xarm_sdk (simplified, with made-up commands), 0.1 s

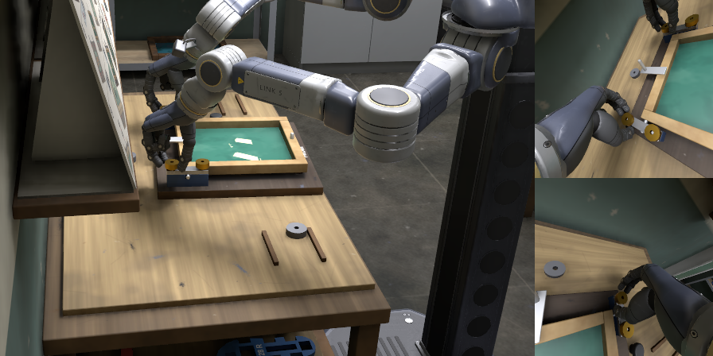R 571 -163 79, 0 -1 -100, 78 -62 0, 30, tips 15 24 125, 24 69 125, 6 70 125, -10 40 61, -22 39 55. L 588 99 80, 0 1 -100, -74 68 0, 30, tips 15 -25 124, 24 -69 126, 7 -69 126, -10 -40 62, -21 -40 56. Base. Camera 734 1411 727, -22 -86 -46, -97 22 5
right.set_servo_cartesian([570.7, -163.3, 78.9, 179.9, 0.4, 51.5])
right.set_gripper_position(268)
right.move_thumb(14.7, 23.9, 124.6)
right.move_index(24.0, 68.7, 125.4)
right.move_middle(6.5, 69.5, 124.9)
right.move_ring(-9.6, 40.3, 60.6)
right.move_little(-21.7, 38.9, 55.2)
left.set_servo_cartesian([588.4, 98.5, 79.8, 179.8, 0.4, -132.7])
left.set_gripper_position(263)
left.move_thumb(15.0, -24.5, 124.2)
left.move_index(23.9, -69.4, 125.6)
left.move_middle(6.7, -69.1, 125.5)
left.move_ring(-10.0, -40.5, 61.5)
left.move_little(-21.3, -39.6, 55.9)
base.move(0.0, 0.0, 0.0)

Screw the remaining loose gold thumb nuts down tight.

right.set_servo_cartesian([571.5, -164.3, 78.6, 180.2, 0.0, 71.6])
right.set_gripper_position(257)
right.move_thumb(14.7, 24.5, 124.6)
right.move_index(23.5, 68.4, 125.5)
right.move_middle(6.5, 69.7, 125.2)
right.move_ring(-9.7, 40.5, 63.9)
right.move_little(-21.2, 39.0, 57.0)
left.set_servo_cartesian([588.3, 97.4, 78.8, 179.8, -0.1, -112.7])
left.set_gripper_position(265)
left.move_thumb(14.7, -24.7, 124.2)
left.move_index(24.1, -69.6, 125.7)
left.move_middle(6.7, -69.4, 125.8)
left.move_ring(-10.1, -40.7, 63.3)
left.move_little(-21.4, -40.2, 57.3)
base.move(-0.2, 0.0, 0.0)
